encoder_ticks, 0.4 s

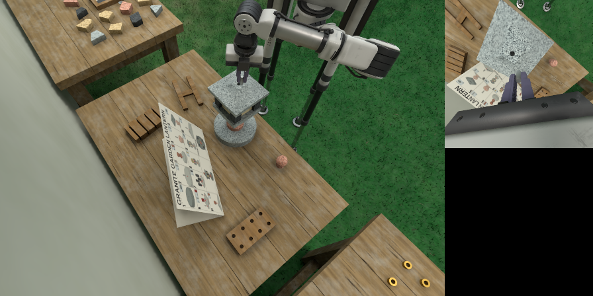R joints -44 113 65 121 -122 -98 77, 562 -145 389, 0 0 -100, -32 95 0, 11. Torso joints 632. Base. Camera 1147 32 1042, -43 -18 -89, -39 92 0
1545,3329,2787,3425,656,936,2929,11,632,0,0,2048

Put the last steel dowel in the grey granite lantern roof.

1594,3321,2790,3475,656,961,2839,0,632,0,0,2048
